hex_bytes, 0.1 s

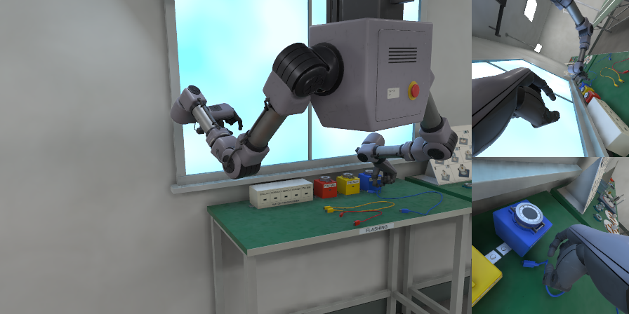R 601 527 1732, -15 99 -4, 85 15 51, 5, tips 15 32 109, 22 61 110, 5 44 74, -11 40 66, -27 38 59. L -13 217 1516, 40 69 60, -83 55 -8, 11, tips 15 -28 125, 22 -65 126, 5 -43 74, -11 -40 66, -27 -37 60. Base. Camera 555, -1 21 98, 100 4 0

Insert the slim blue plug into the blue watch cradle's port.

81F7E581C73B82D7E3F12800800800800800800800800800800800800800800800800800800800800800E36800800800800800800800800800800800800800800800800800800
